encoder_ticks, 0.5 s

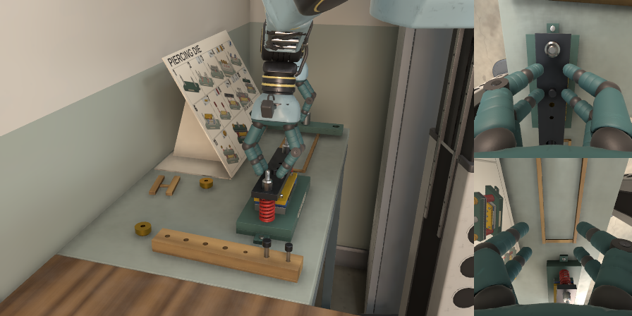R joints 61 50 -99 134 -126 82 104, 276 -129 937, 0 0 -100, -96 27 0, 57, tips 18 -37 131, 19 36 131, -19 36 130, -19 -37 131. L joints 82 40 -118 124 -119 79 76, 328 160 928, 6 20 -98, 96 -27 0, 22, tips 19 20 131, 19 -19 131, -19 -20 131, -19 20 131. Torso joints 832. Base. Camera 376 906 1273, 2 -92 -40, -100 -2 -1
2738,2613,923,3568,617,2977,3231,57,18,-37,131,19,36,131,-19,36,130,-19,-37,131,2980,2498,704,3458,699,2944,2918,22,19,20,131,19,-19,131,-19,-20,131,-19,20,131,832,0,0,2048

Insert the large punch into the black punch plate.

2738,2612,923,3568,617,2977,3232,57,18,-37,131,19,37,131,-19,36,131,-19,-37,131,3035,2591,735,3522,759,2983,2921,23,19,20,131,19,-19,131,-19,-21,131,-19,21,131,832,0,0,2048
